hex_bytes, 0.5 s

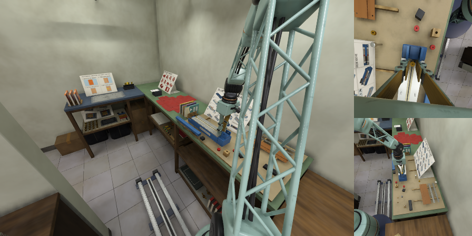R 326 541 692, 0 100 1, -84 1 -54, 22. Base. Camera 648, 0 53 85, 100 0 0

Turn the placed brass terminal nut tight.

7B57D97FD8157EF736E02800800800
